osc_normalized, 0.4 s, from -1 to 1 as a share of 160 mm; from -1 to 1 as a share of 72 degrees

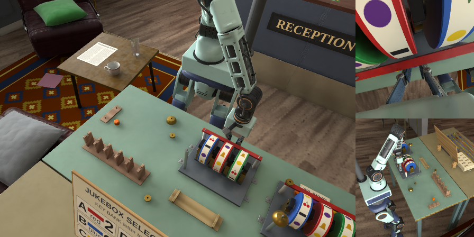R 324 254 37, -1 1 -100, -9 -100 0, 23. Base. Camera 941 279 855, -59 -27 -76, -46 88 5

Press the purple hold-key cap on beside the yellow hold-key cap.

[-0.005, 0.000, -0.066, 0.000, 0.000, 0.000, 0.99, 0.000, 0.000, 0.000]
